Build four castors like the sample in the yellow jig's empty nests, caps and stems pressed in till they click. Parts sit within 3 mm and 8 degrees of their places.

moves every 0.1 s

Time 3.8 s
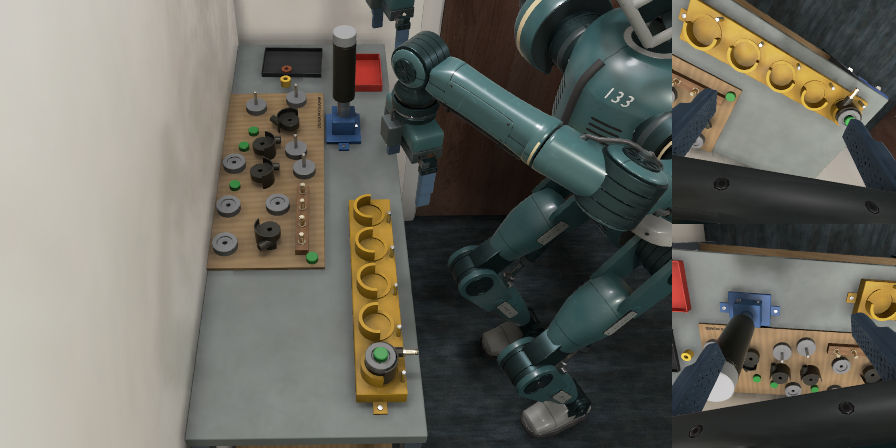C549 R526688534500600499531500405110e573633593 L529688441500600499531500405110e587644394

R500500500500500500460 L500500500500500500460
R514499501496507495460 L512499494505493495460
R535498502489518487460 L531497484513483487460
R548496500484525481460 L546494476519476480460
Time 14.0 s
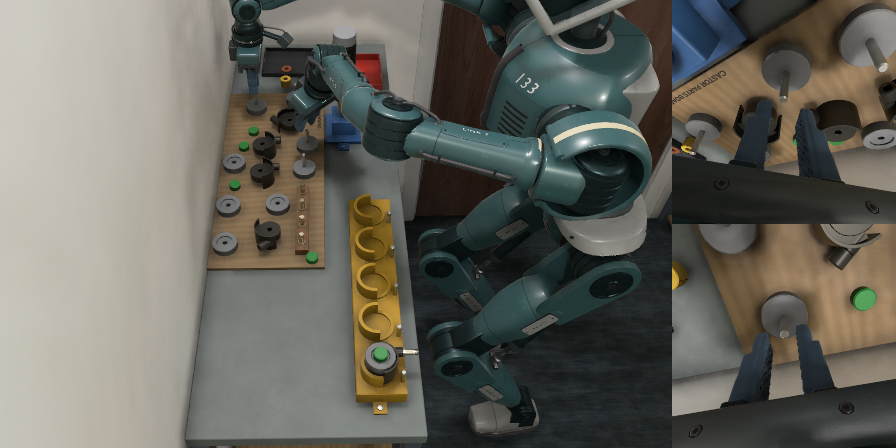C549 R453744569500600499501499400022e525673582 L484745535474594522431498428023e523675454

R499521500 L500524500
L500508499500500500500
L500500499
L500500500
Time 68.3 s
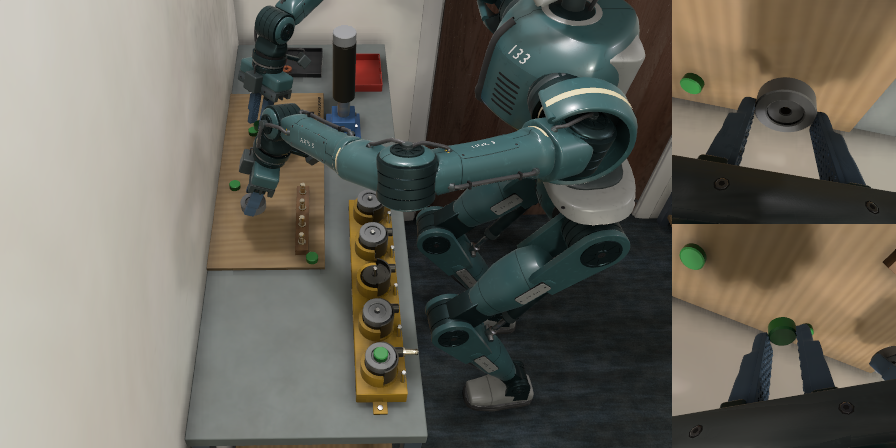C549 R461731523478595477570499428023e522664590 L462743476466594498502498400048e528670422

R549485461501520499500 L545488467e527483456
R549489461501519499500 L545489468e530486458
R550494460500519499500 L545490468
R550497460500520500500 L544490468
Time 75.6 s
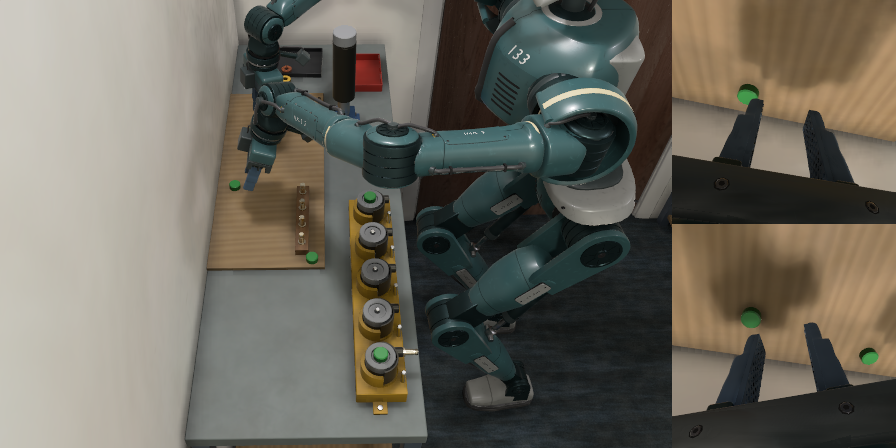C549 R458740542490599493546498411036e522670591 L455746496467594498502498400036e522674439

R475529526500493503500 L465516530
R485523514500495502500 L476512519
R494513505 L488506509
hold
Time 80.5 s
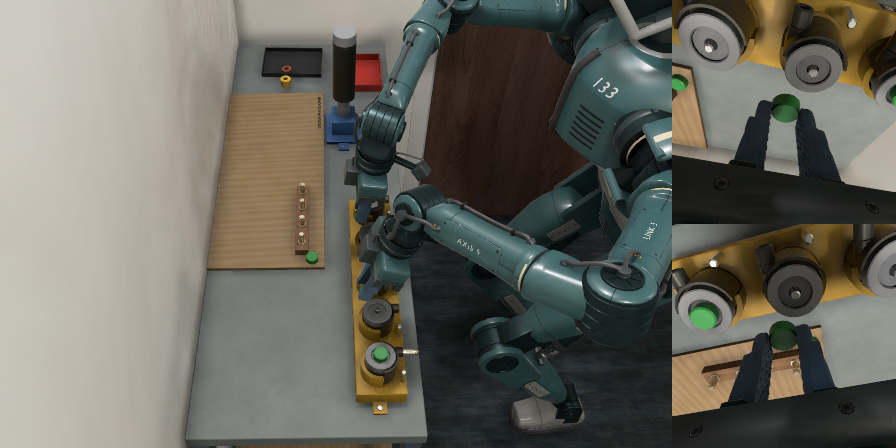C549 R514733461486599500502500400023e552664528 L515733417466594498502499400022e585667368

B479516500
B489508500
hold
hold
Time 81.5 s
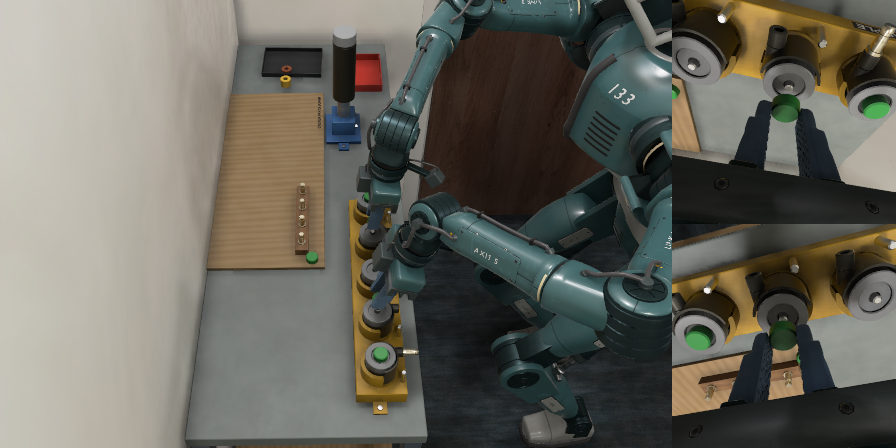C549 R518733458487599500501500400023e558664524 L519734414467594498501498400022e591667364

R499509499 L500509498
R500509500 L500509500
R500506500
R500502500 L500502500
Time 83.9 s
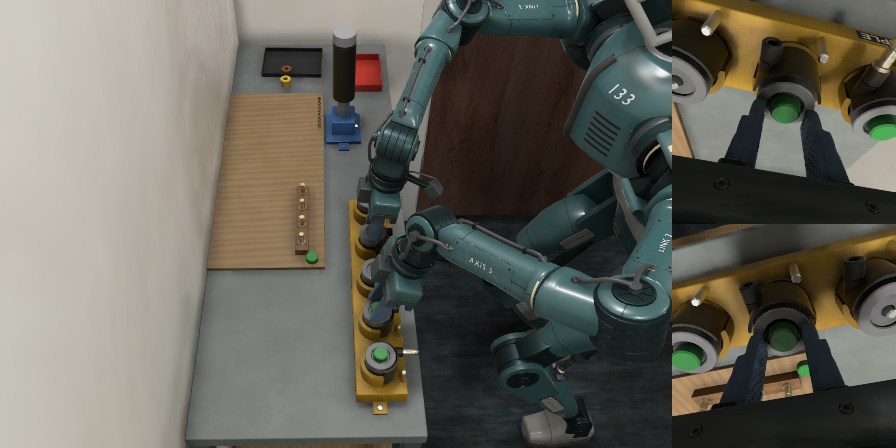C549 R518740458485599499502499400032e557667524 L518741413466594497502498400031e590670364

hold
R500499500 L500499500500500499500
R499495500501501497500 L499494500500500494500
R499490500501501494500 L499490500500500487500
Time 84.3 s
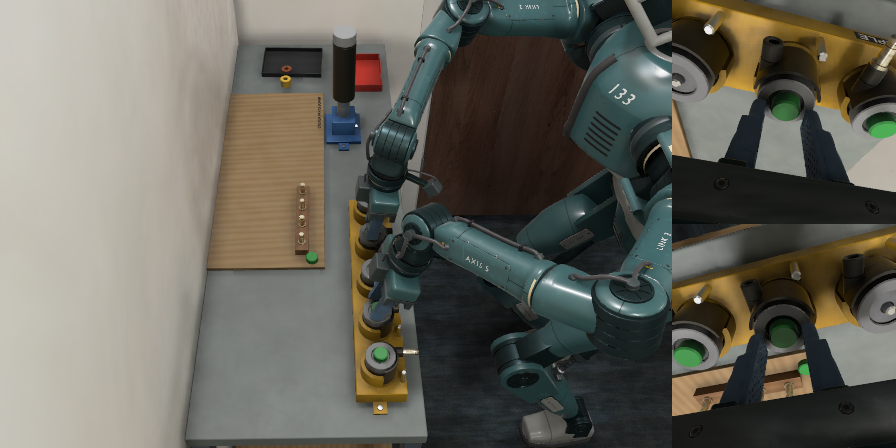C549 R517738458488599500501500400032e557667524 L518739413472596497502498400031e589669365

R501492500500500491500 L501493499501500478500
R501496500500499489481 L503499500501500473481
R501500500500500492500 L503501501501500481500
hold
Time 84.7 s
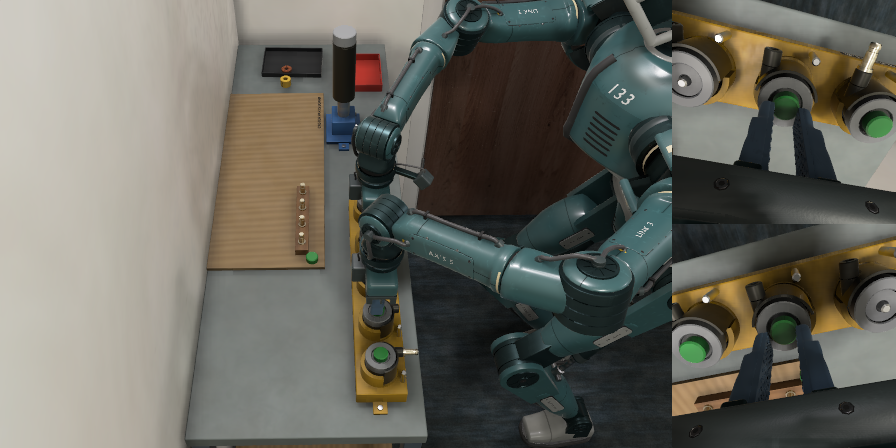C549 R518737458500600500501500400018e557670521 L519738413501600499501499400014e580668372

R501499500500500500500
R500500500 L500501500500500500500
R499505500 L499506500e498499502
R500511500 L500510500
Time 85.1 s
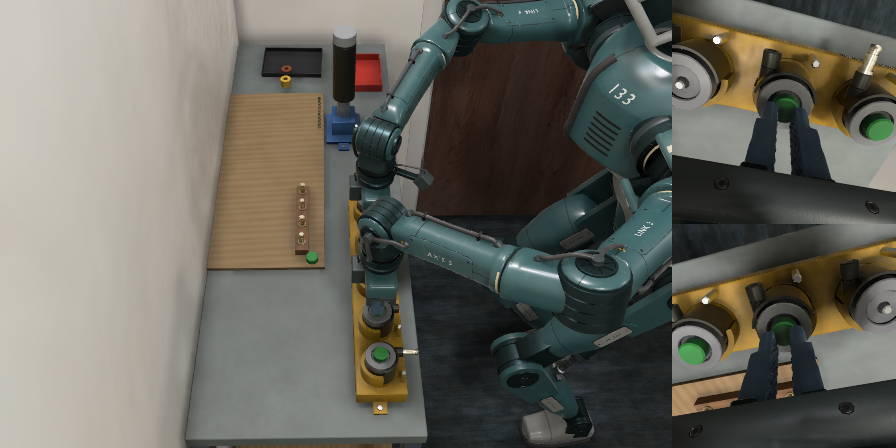C549 R518738458500600500501500400013e557671521 L519739413501600499501499400012e580668373

R500512500 L500511500
R500514500 L500515500
R500518500 L500519499
R500520500 L500521499
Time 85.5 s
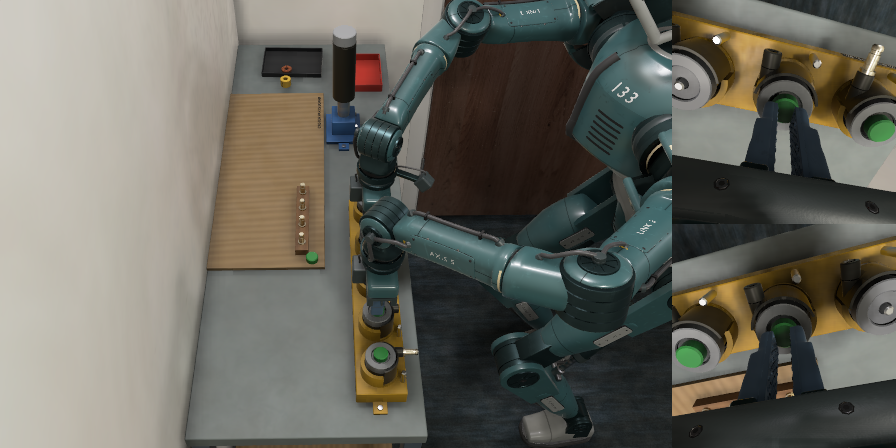C549 R518738458499600499501499400013e557672521 L519739413500600499501499400012e580668373

L500521499
hold
hold
R500504500e501496500 L500505499
R499487501501498498500 L499488501
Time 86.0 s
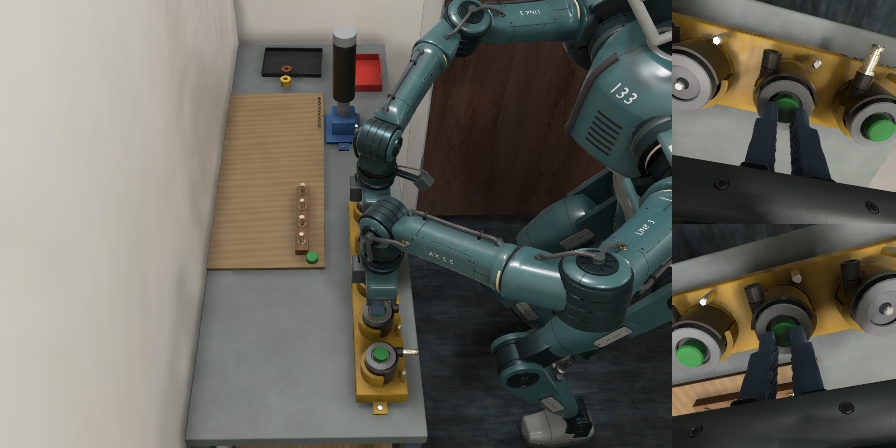C549 R518738458500600499501499400013e557671521 L519739413501600498501498400013e579669373

R492471508498489501500 L493473509501505501500
R484461518494479505500 L487463521501511503523
R471477534492471507500 L476481537501515504500e479492526
R460498544492467508500 L466505548502516504500e470501538
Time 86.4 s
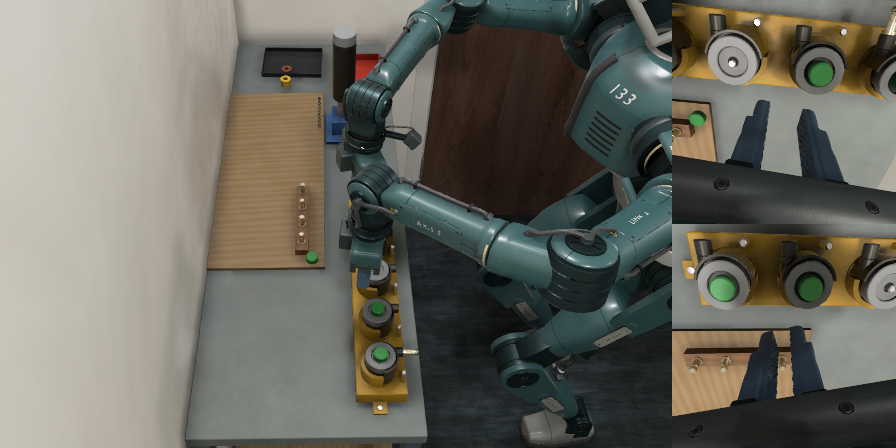C549 R509727468494599490533493406013e556666531 L512730424497600500485500401030e575665378

R456515548493466509500 L462522553502517504500e467510546
R457522547493466510500 L463528552501517505500
R458527546494467512500 L465534550501517505500
R460529544495469513500e501526527 L466535547501516505500
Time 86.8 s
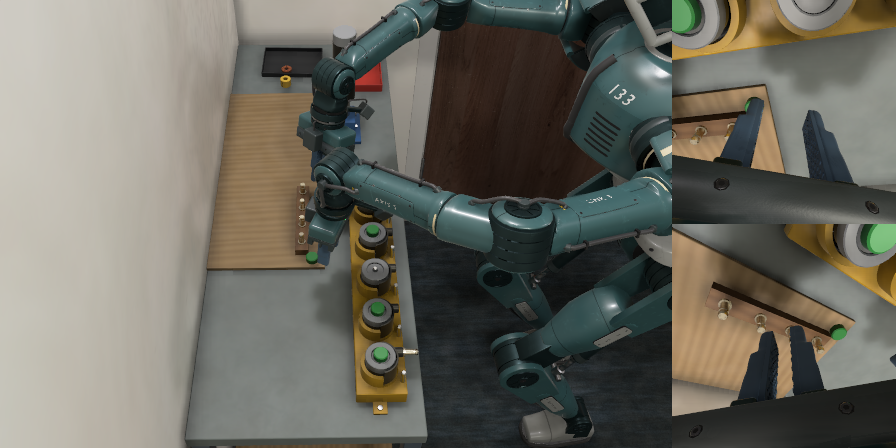C549 R491736487487596476573493433013e555675548 L497742446493600504462500408035e563672398

R469524534496475511500e501519516 L473530537500513505500
R478518523498481508500 L481522526500509504500
R489510511499490505500 L490512512
L497504503500501501500
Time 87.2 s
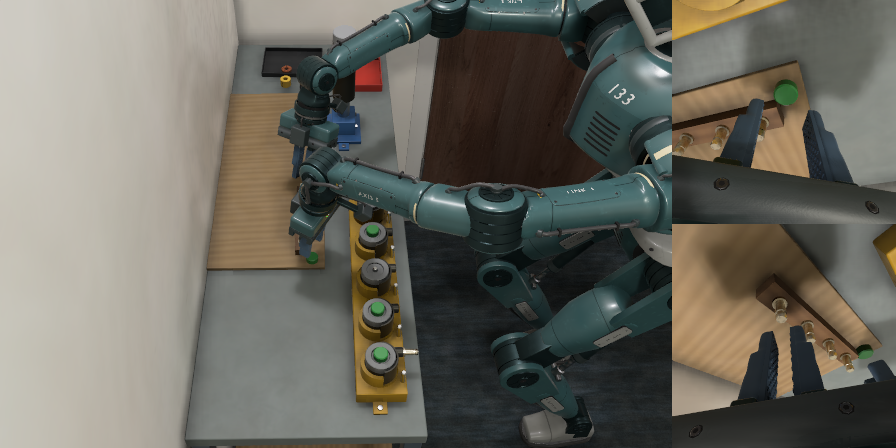C549 R483743496484594469587499451013e555681552 L490749455489599505452499412035e558679412

hold
L500500500
L499501500
hold
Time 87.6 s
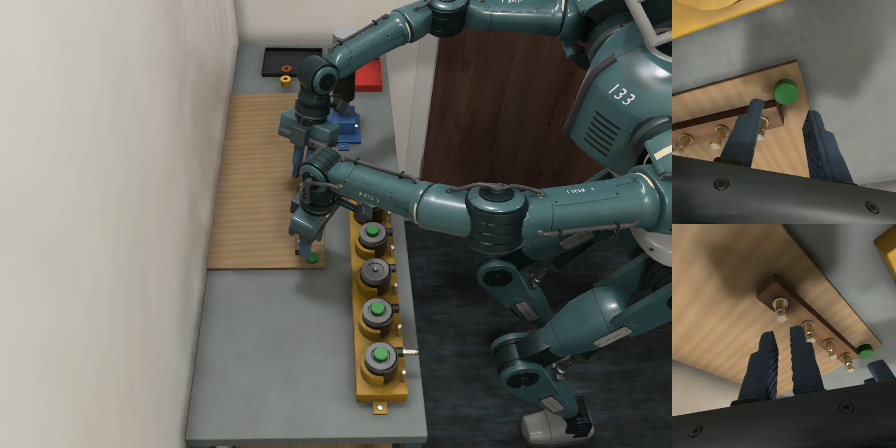C549 R483743496483594469587499451013e555681552 L490749455489599505452499412035e558679412

hold
R500500500
L500507500
L500521500
L500525500500501501500
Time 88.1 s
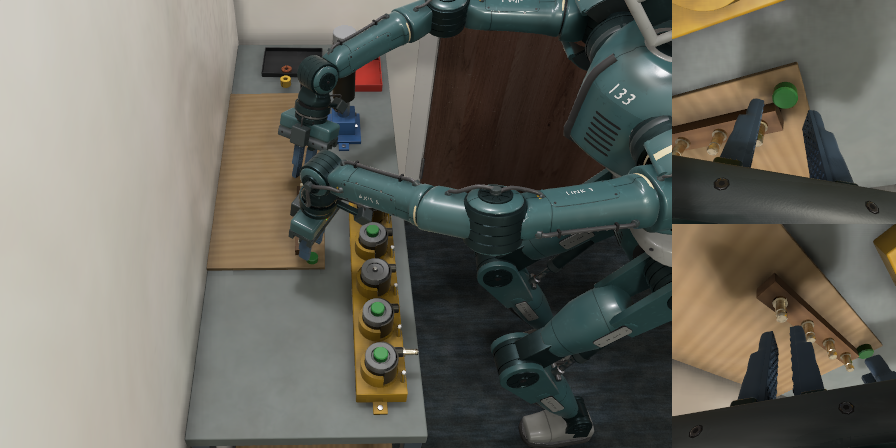C549 R483743496483594469587499451013e555681552 L490753455489599505452499412035e558681413

L500518500
L500507499500500500479
hold
L500501500
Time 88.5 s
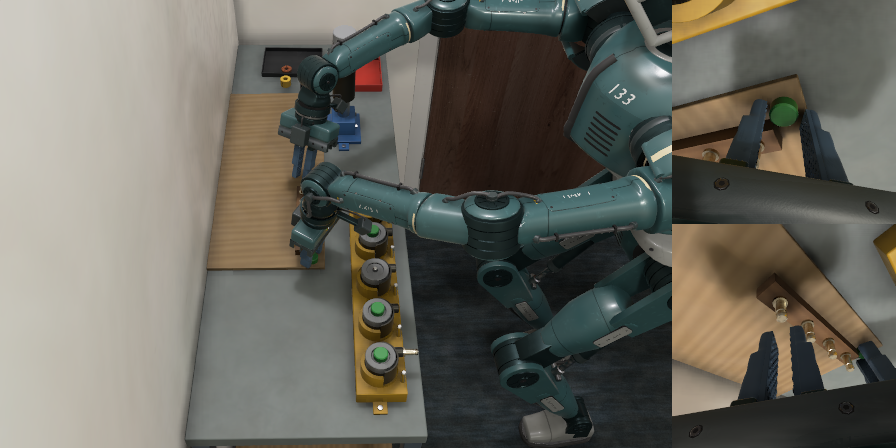C549 R483743496483594469587499451013e555681552 L490758455489599505451499413026e558684413

hold
hold
hold
L500496500
L500487500
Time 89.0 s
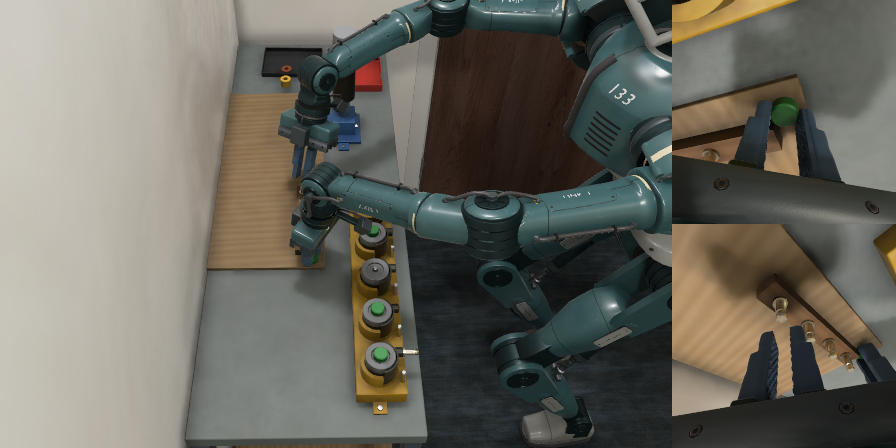C549 R483743496483594469587499451013e555681552 L490757455489599505451499413023e558684413

L505475496500496500500e502481487
L515466490500489500500e507472473
L527463482500483500500e511467462
L536465476500481499500
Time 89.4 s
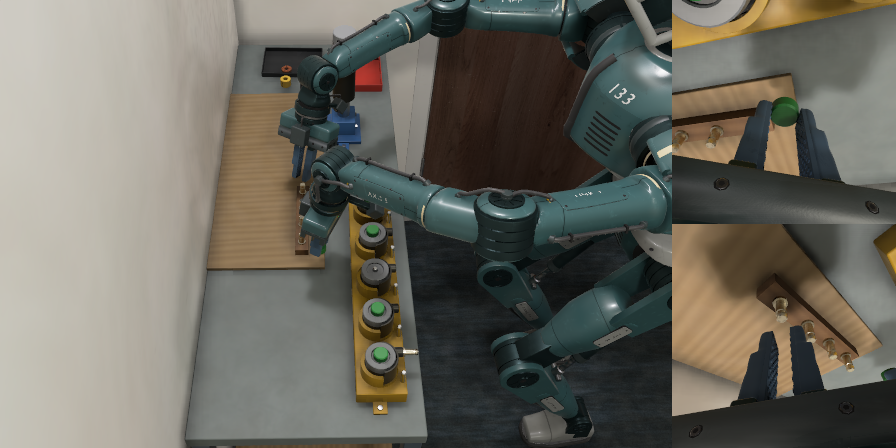C549 R483743496483594469587499451013e555681552 L495745451487599503464498407023e560674404

L543469471500480499500
L546474468501479499500
L542485471501480499500
L534498477500484499500e520491472
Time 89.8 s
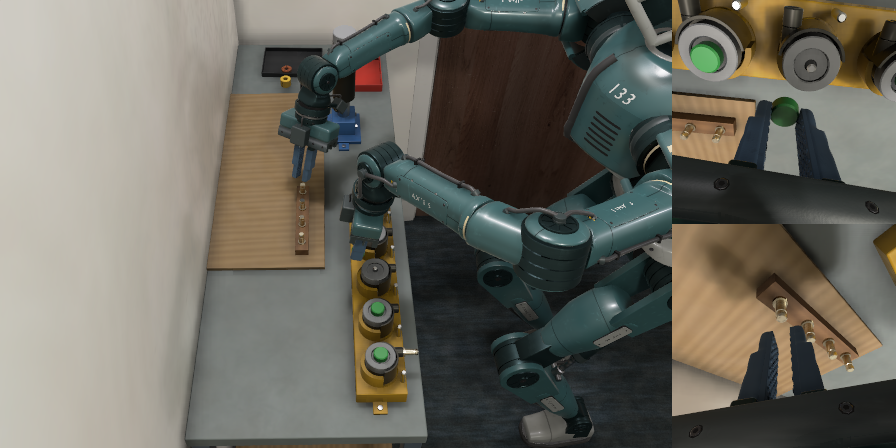C549 R483743496483594469587499451013e555681552 L513734439486599500492499400023e571665384

L521507486499489499500
L509510494
L502508498
L500504500
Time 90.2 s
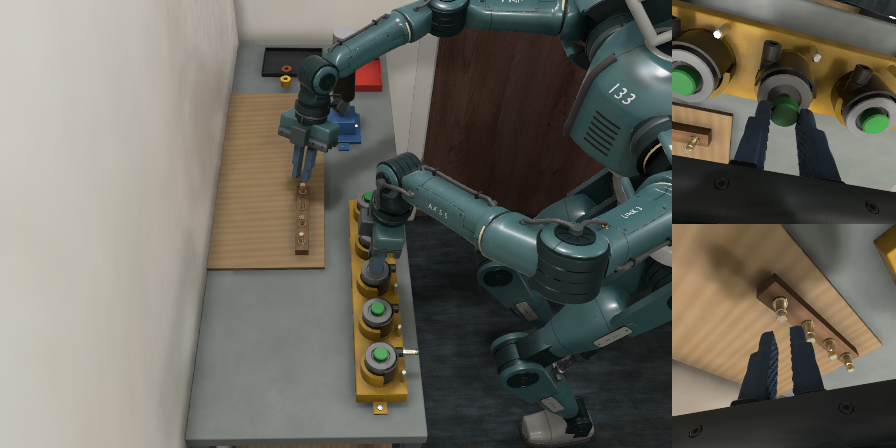C549 R483743496483594469587499451013e555681552 L519737435487599498502498400023e574664381

hold
hold
hold
L500502500501500501500
L501505500
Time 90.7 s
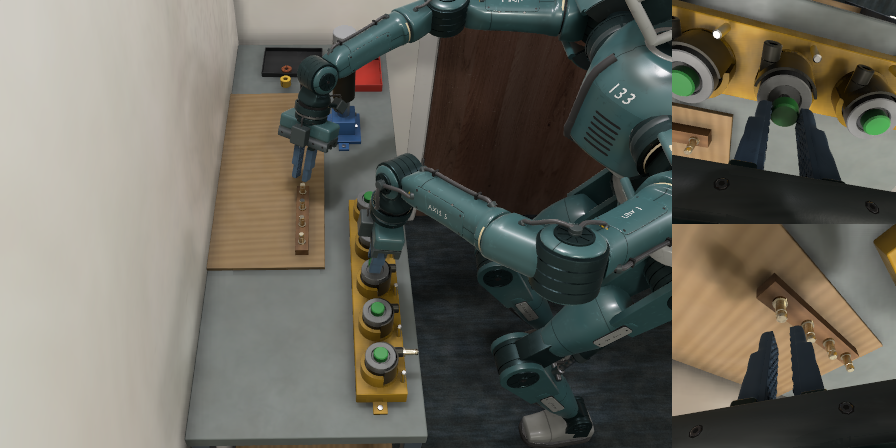C549 R483743496483594469587499451013e555681552 L519738435487599498502498400023e574665381

L501508500
L500509500
L500506500
L500503500
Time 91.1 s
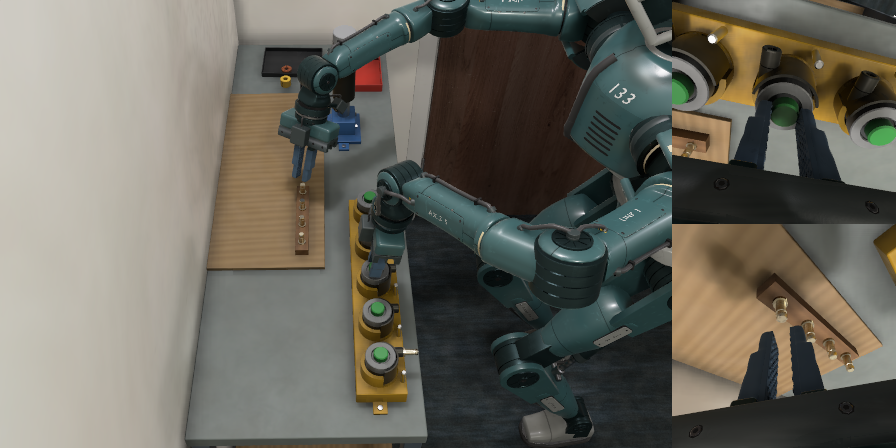C549 R483743496483594469587499451013e555681552 L519740435486599499502499400023e574666380

hold
hold
L500501500500500500510
L500501500500500500509
